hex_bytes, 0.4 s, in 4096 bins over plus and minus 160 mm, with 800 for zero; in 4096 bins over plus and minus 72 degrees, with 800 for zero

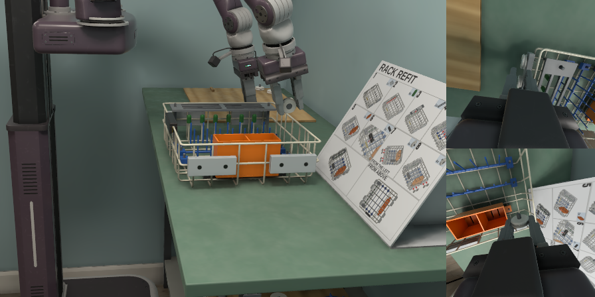R 160 288 1219, 25 95 20, 94 -29 18, 34. L 92 356 1559, 21 98 4, 19 -1 -98, 20. Base. Camera 459, 1 31 95, 100 -4 0

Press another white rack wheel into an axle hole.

32E83FA0E7BA74E7E5BD6800800800800800800CA9800800800
